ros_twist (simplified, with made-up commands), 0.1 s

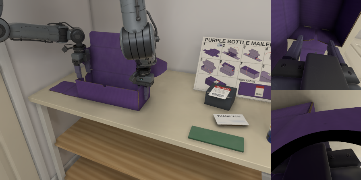R 309 -175 42, 0 0 -100, 5 -100 0, 18. L 290 176 117, 1 0 -100, -100 -3 -1, 68. Base. Camera -510 -564 567, 78 41 -47, 45 -89 -3

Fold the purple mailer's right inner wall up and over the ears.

right_twist: {linear: {x: 0.000, y: 0.000, z: 0.000}, angular: {x: 0.00, y: 0.00, z: 0.00}}
right_gripper: {position: 0.014}
left_twist: {linear: {x: 0.000, y: 0.000, z: 0.000}, angular: {x: 0.00, y: 0.00, z: 0.00}}
left_gripper: {position: 0.068}
cmd_vel: {linear: {x: 0.000, y: 0.000}, angular: {z: 0.00}}
